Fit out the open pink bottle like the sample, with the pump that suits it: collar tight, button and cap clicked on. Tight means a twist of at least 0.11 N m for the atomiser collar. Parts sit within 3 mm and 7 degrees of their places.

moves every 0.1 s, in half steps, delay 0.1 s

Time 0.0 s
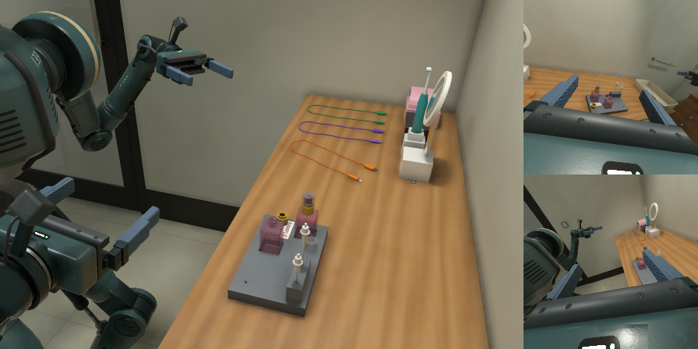C532 R456584368532506594594512467110e383631324 L477590494572507431432488427110e389645531

hold
B501502500
B502507500
B504514500
B507521500
B509527500
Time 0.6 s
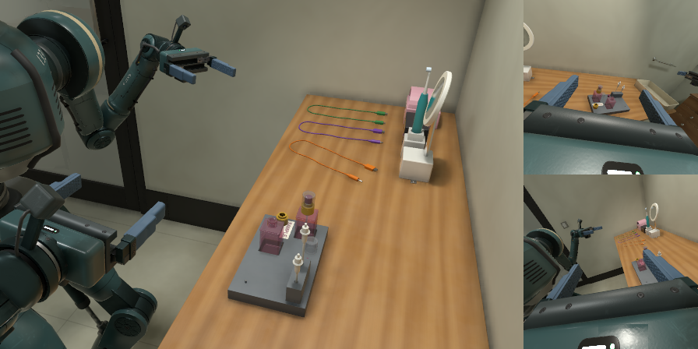C532 R458584372532506594594512467110e385631327 L479590497572507431432488427110e391645534

B510531500
B510533500
B511533500
B511532500
B510529500
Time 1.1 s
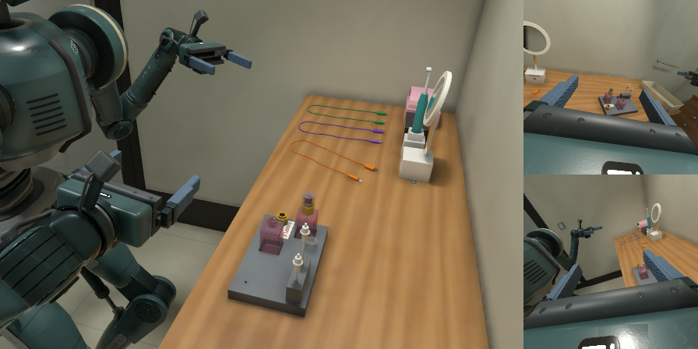C532 R468584389532507594594512467110e396631345 L490590514572507431432488427110e402645552

B508525500
B506520500
B504514500
hold
hold
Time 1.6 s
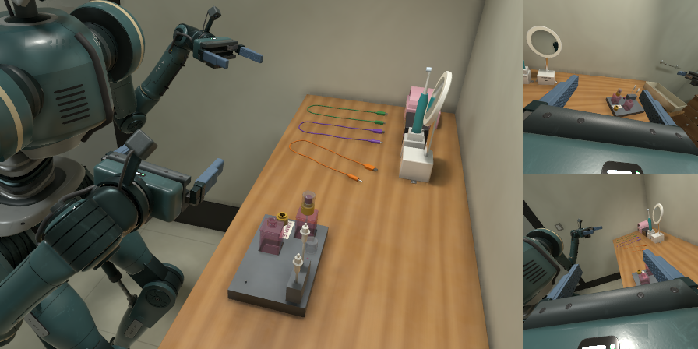C532 R473584398532507594594512467110e401631353 L495590523572507431432488428110e407645560

hold
hold
hold
hold
R514514501497506503500
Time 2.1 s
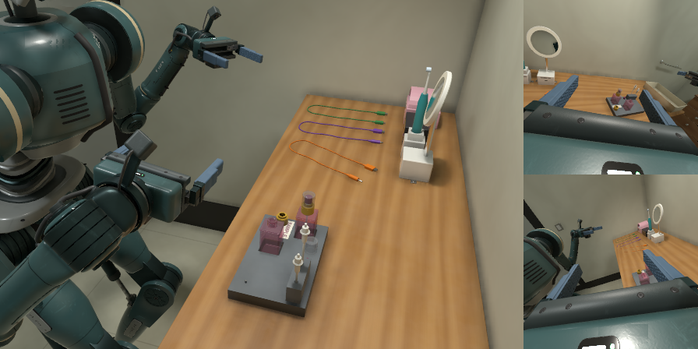C532 R473584398532506594594512467110e401631353 L494590523572507431432488427110e407645560

R530530504491514505500
R548548506485522507500
R563562506482530510460
R572572507479536513460
R575578507476538512460
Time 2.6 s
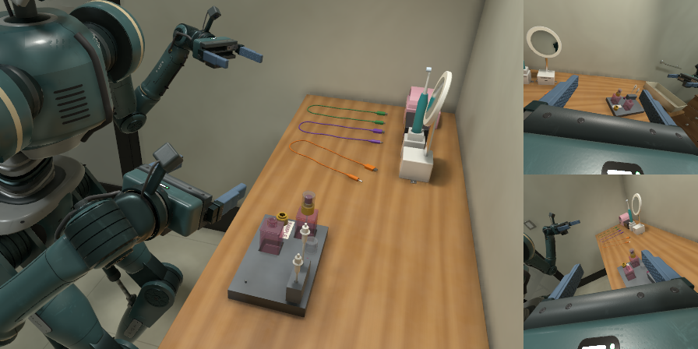C532 R487598399551522583583513446096e399631353 L494590523572507431432488427110e407645560

R577580507476538512460
R578578504478538511460e521504509
R575576504478538511460e530510516
R575576504478538514460e538512523
R571572505479538513466
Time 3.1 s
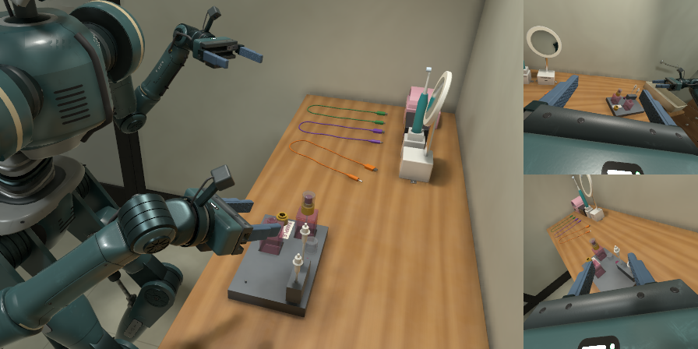C532 R506617401570542558560508421055e403632354 L494590523572507431432488427110e407645560

R564566503481534511500
R548550501484526509500
R533532501488518505500
R514516501
R503506500
